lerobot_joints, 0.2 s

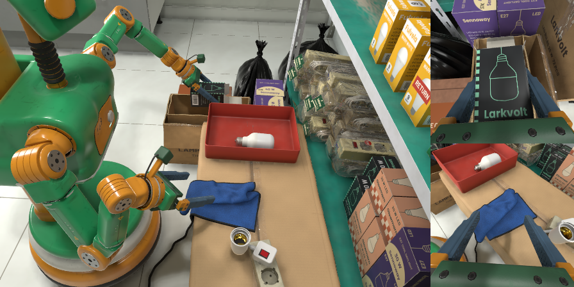R joints 20 17 15 144 63 -115 173, 358 -113 456, 55 56 -62, 71 -70 0, 80. L joints 34 96 -79 91 13 4 -101, 376 446 294, 71 2 -70, 2 -100 0, 67. Torso joints 237. Camera 414 -569 1076, -2 70 -72, 100 5 2
{"right_j1.pos": 20.5, "right_j2.pos": 16.6, "right_j3.pos": 15.1, "right_j4.pos": 144.3, "right_j5.pos": 62.7, "right_j6.pos": -114.9, "right_j7.pos": 172.9, "right_grip.pos": 100, "left_j1.pos": 33.6, "left_j2.pos": 95.8, "left_j3.pos": -79.2, "left_j4.pos": 90.5, "left_j5.pos": 13.3, "left_j6.pos": 4.3, "left_j7.pos": -101.5, "left_grip.pos": 84, "t1.pos": 237.1}

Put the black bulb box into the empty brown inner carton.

{"right_j1.pos": 20.4, "right_j2.pos": 16.6, "right_j3.pos": 15.1, "right_j4.pos": 144.3, "right_j5.pos": 62.7, "right_j6.pos": -114.9, "right_j7.pos": 172.9, "right_grip.pos": 100, "left_j1.pos": 33.7, "left_j2.pos": 95.7, "left_j3.pos": -79.3, "left_j4.pos": 90.5, "left_j5.pos": 13.7, "left_j6.pos": 4.3, "left_j7.pos": -101.9, "left_grip.pos": 81, "t1.pos": 237.1}
